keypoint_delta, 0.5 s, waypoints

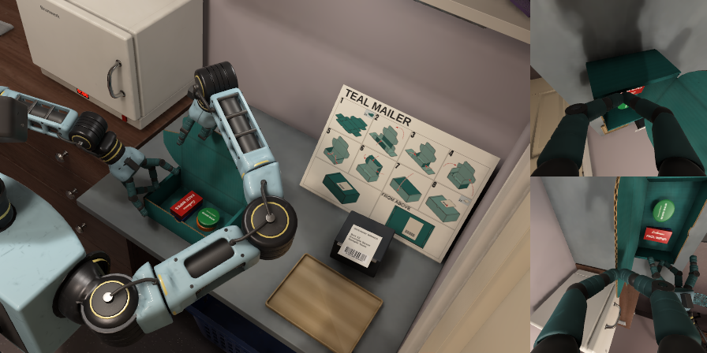R -60 858 924, -12 89 43, -52 31 -79, 0, tips 19 -6 130, 19 7 130, -19 66 131, -19 -66 131. L -176 1047 879, 64 77 -7, 51 -35 78, 0, tips 19 10 131, 19 -1 126, -19 -64 131, -19 62 132. Base. Camera 1139, 7 74 67, 100 -9 0

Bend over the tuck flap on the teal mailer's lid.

R484510475506495509506497509t500502499i500497498m500500500r500500500 L501507503500501499500501499t500496498i500493504m500498500r500504499 B500499500
